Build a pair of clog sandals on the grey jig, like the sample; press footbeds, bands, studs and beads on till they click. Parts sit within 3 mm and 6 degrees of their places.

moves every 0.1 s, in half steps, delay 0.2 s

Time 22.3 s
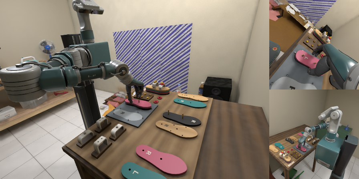C523 R494579407505600498556499583064t515506625i524584625m507585625r490542559l478540553e411525343

R502482371m500498500r500498503e458494502
R501490370r500499503l501499504e466494501
R501496370499500501500l500500502e479498502
R501500370500500503500r500500502e492502500
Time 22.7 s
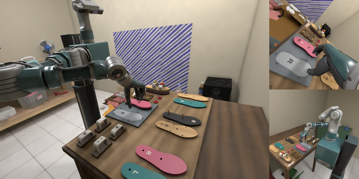C523 R494575385504600499556498583062t515508625i524585625m506585625r490539563l479539558e404525344

R501502370r500501502e506502500
R502506371
R501510373499500501500
R501514373500502503500
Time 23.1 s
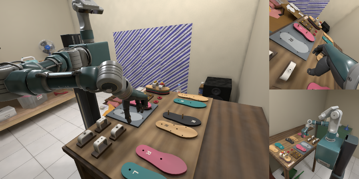C523 R495575354503600500556498583062t515509625i524585625m506585625r490540566l478539559e402525344

R501516373
R501520375e568506497
R501524390499500501500e574508503
R501524408499500501500e579512505
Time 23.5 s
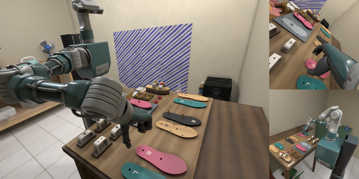C523 R495578330502600501557498582062t515509625i524585625m506585625r490540566l478539559e409526343

R499526439e565512506
R500522465499500501500
R499512486
hold
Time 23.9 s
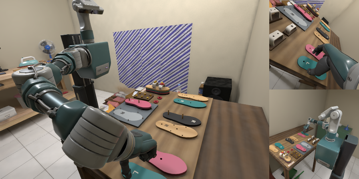C523 R495584312501600501557498582062t515509625i524585625m506585625r490540566l478539559e425528344

hold
hold
hold
hold
hold
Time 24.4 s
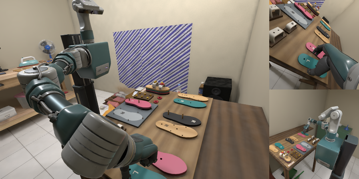C523 R495585311501600501557499582062t515509625i524585625m506585625r490540566l478539559e426529345

hold
R507512501
R514526497
R513530498
R504522501
R499518504
R496516504t500502500i500497500m500497500
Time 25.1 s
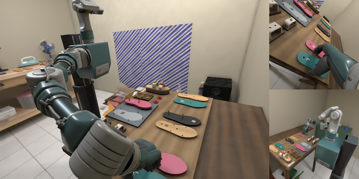C523 R497589310501600501557499582062t515509625i524585625m506585625r490540566l478539559e431531346

R499512504500498500500t500507500i500492500m500492500
R499512504t500511500i500488500m500488500
Rt500511500i500493500m500490500
Ri500495500m500495500
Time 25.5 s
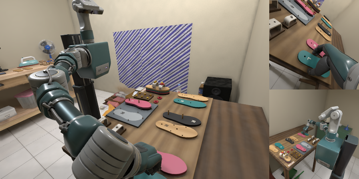C523 R497591310501600500556499583056t515509625i524580625m506580625r490540566l478539559e432532346

Rt500502500i500498500m500499500
Rt500509499i499495499m500496499r500500498l501500499
Rt501516499i499493499m500493498r500500497l501500497
R497508503t501520498i499492499m500493498r500500497
R499496504t501521498i500494499m500491498r500500497l501500497
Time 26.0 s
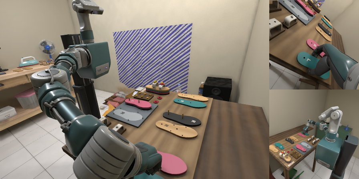C523 R497591310500600500556499583051t515509625i524575625m506574625r490540566l479539559e432532346

R499482510i500494499r500500497
R498464531t500520498i500493499m500490498r500500497l500500498
R496452557499500499500r500500497l500500498
R495454588497500497500m499489497l500500498
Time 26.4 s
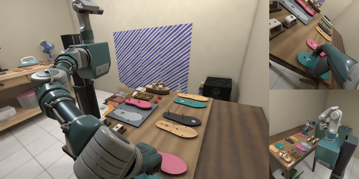C523 R498591310500600501556499583047t515511624i524573625m506574625r490540562l479539556e432532346

R496462608r500501497l500501498e416482493
R496470625500500497500e428480496
R497476633
R497478639500500497500r500501499l500501499
